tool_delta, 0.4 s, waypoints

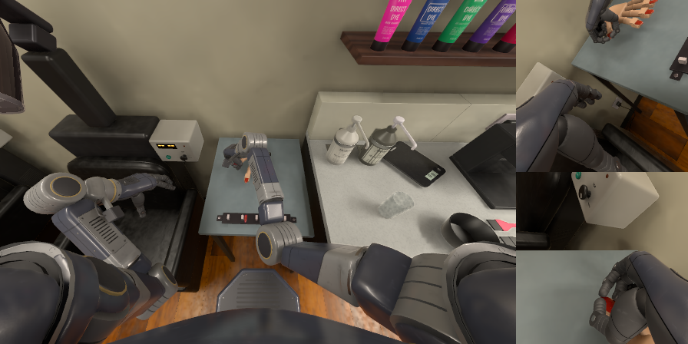R -105 601 463, 0 100 0, -73 0 69, 0, tips 19 35 106, 19 54 108, 7 44 70, -10 41 62, -21 40 56. L -327 510 253, 0 100 0, -52 0 -86, 96, tips 15 12 123, 21 -106 124, 4 -106 125, -12 -107 122, -28 -104 102. Base. Head 0 54. Camera 662, 0 81 58, 100 0 0

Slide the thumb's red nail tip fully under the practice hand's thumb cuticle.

R480500500500499501500t499503499i501496498m500500500r500500501l500500500 L500500500500500500500 B500500500 E500500
